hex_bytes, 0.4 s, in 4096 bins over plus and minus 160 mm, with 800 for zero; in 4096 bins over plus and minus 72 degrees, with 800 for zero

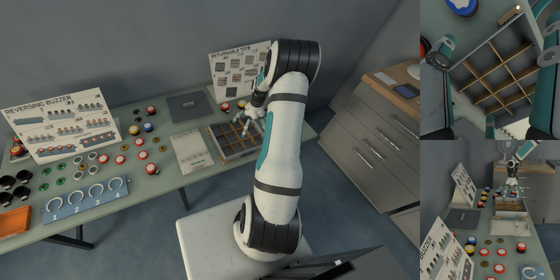R 219 787 661, 0 100 0, -93 0 -37, 158, tips 0 -91 146, 111 -36 131, 52 72 147, -53 73 147, -110 -36 132. Base. Camera 1688, 0 82 58, 100 0 0

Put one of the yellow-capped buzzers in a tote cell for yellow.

80F80C7F38037FC800009800800800800800800800800800800800800802801801990715800
